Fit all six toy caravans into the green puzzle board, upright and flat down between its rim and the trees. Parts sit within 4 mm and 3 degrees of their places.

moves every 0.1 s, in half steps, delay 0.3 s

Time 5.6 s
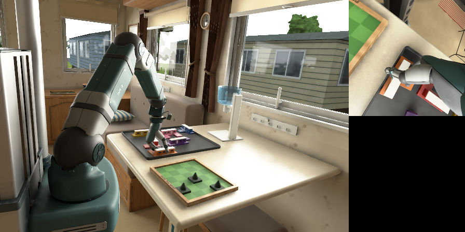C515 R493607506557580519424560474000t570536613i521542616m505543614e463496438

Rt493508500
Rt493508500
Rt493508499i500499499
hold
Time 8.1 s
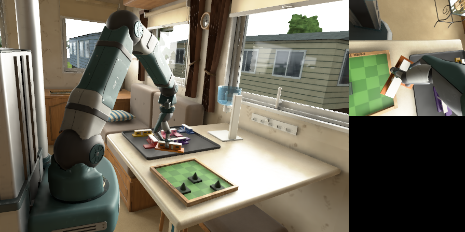C515 R503590479555580476427560532000t561546614i521542616m505543614e464484419

R530500431500564500500
R524504444500552500500
R515512463500536500500
R510518478498522501500
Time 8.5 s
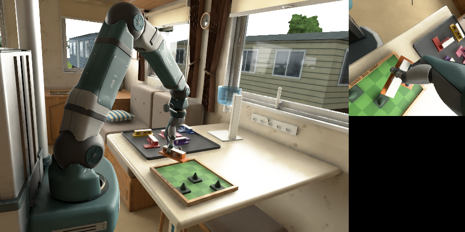C515 R510590461535580451454560565000t561546614i521542616m505543614e466481411

R505516490500510500500
R501512497
R500506500500500500500
R500502500
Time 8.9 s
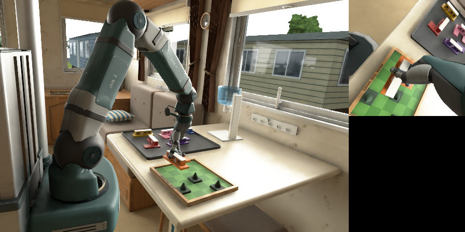C515 R513592454522580444470560574000t561546614i521542616m505543614e468480408

hold
hold
hold
hold
hold
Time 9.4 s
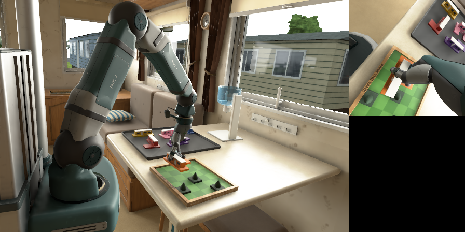C515 R513594454522580444471560574000t561546614i521542616m505543614e468481409

R491500499
R480500498500504500500
R467498496500506500500
R463500495500508500500
R467502496
R478504499500504500500
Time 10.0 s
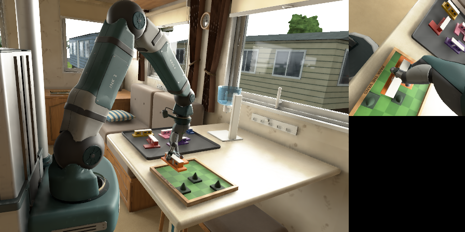C515 R510594454521580444472560575000t561546614i521542616m505543614e467480408

R491504499
R497504499
hold
hold
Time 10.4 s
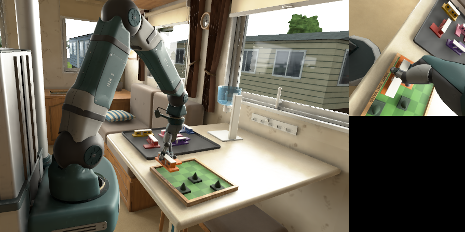C515 R504594453519580443475560576000t561546614i521542616m505543614e464479407

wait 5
R502506499
R502514499
R502526499
R501532497
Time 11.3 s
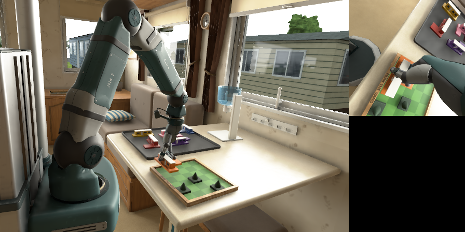C515 R504595453519580443475560576000t561546614i521542616m505543614e464479407

R502528499
R502520499
R500512500
R500510500
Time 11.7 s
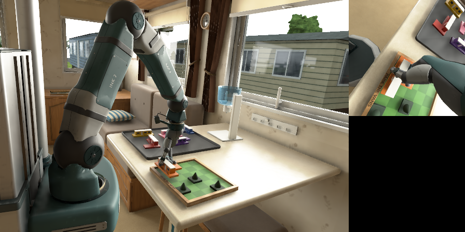C515 R505600452519580443475560576000t561546614i521542616m505543614e466480409

R500508500
R500508500
R496506501
R492504503500498500500
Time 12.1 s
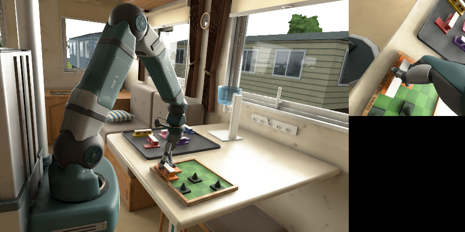C515 R505603453519580443475560576000t561546614i521542616m505543614e468482411

R494502502
R498502501
R500504500
hold
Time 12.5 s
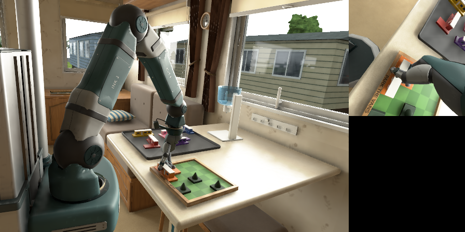C515 R504604453520580443474560576000t560546614i521542615m505543614e468482412

R502502499
hold
hold
hold
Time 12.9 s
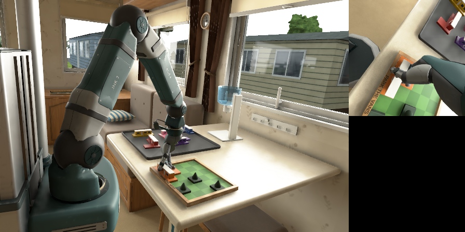C515 R504605453520580443474560576000t561546614i521542615m505543614e468482412

Rt504495499
hold
Rt505495499
Rt505494500i500500501
Rt504494500
Rt504497498
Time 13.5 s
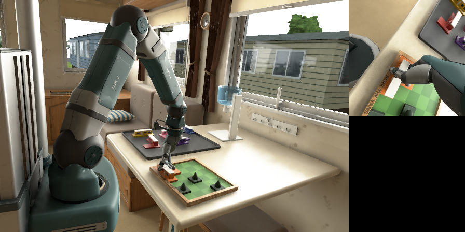C515 R504605453520580443474560576000t563543613i521541615m505543614e469482412

Rt504500497
Rt504501497
Rt504501498
Rt504501498
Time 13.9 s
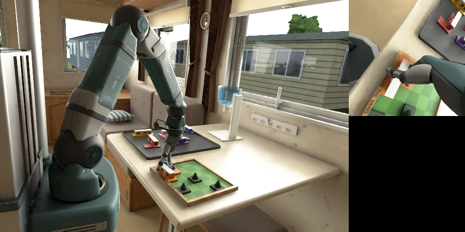C515 R504605453520580443474560576000t569537613i521541616m505543614e469482412

hold
hold
R499498498
R499496498
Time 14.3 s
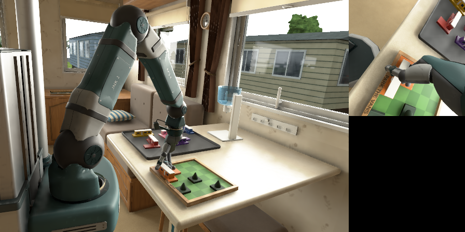C515 R504605453520580443474560576000t574539609i521541616m505543614e469482412

R499484498
R500472500
R500462500
R500458500
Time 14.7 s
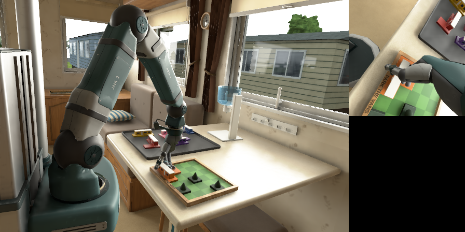C515 R504605453520580443474560575000t575539608i521541616m505543614e468482412

R501464502t497498502
R500476500t496497503
R500490500498502501500t495497503
Rt497498502
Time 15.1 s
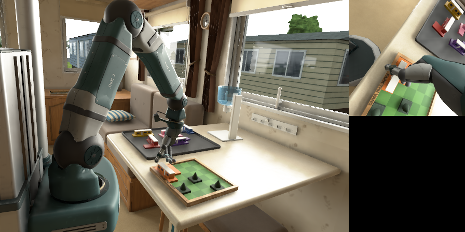C515 R504597453520580443474560576000t575539609i521541616m505543614e466480408

hold
hold
Rt499500501
B500500503
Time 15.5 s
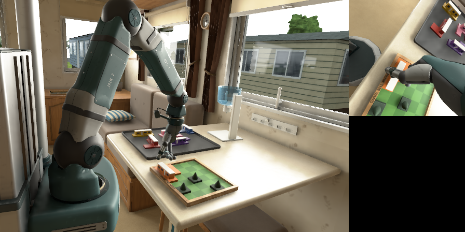C515 R504595453519580443474560575000t570536612i521541616m505543614e465479407

B500500510
B500500518
B500500525
R498500501 B500500532
B500500538
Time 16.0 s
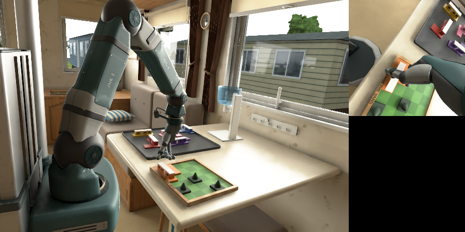C515 R503595454520580443473560575000t569536613i521541616m505543614e464479407

R498500501500498500500 B500500545
B500500551
B500500557
B500500562
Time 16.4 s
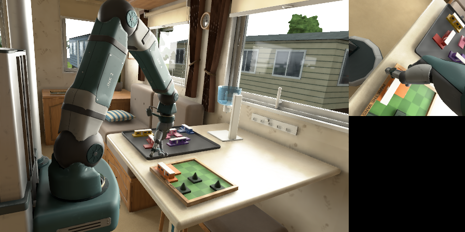C515 R495595461525580445466560572000t569536613i521541616m505543614e461479410

B500500567
B500500572
B500500575
B500500579
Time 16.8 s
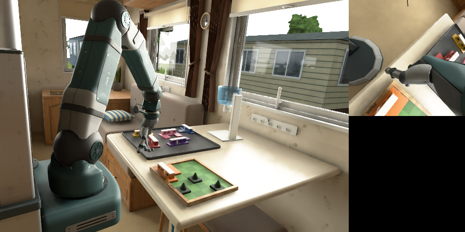C515 R479595470535580450454560565000t569536613i521541616m505543614e456479414

B500500582
B500500584
B500500587
B500500588
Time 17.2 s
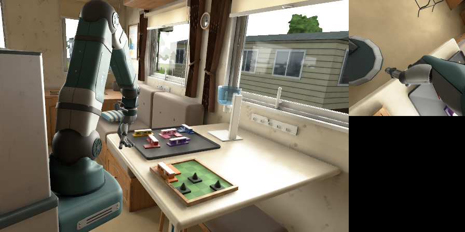C515 R458595478545580459441560553000t569536613i521541616m505543614e447479419

B500500588
B500500588
B500500588
B500500587
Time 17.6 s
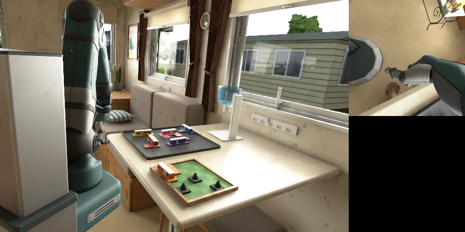C515 R431595481553580472429560537000t569536613i521541616m505543614e436479421

B500500585
B500500582
B500500579
B500500576
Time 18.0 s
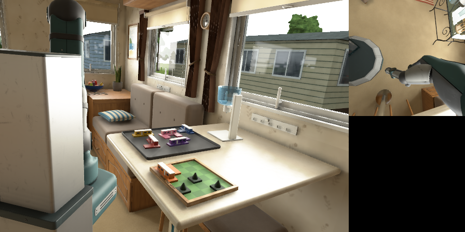C515 R405595478559580486422560518000t569536613i521541616m505543614e424479421

B500500572
B500500567
B500500562
B500500557
